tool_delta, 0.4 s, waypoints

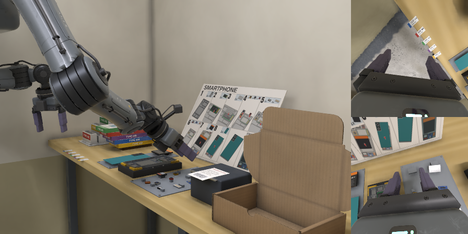R 36 294 1152, 65 65 39, 51 2 -86, 50. L -464 252 1365, 8 99 10, 96 -5 -29, 94. Base. Camera 1180, 0 15 99, 100 0 0

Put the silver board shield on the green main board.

R514577524495502507500 L500500500500501501500 B500500500
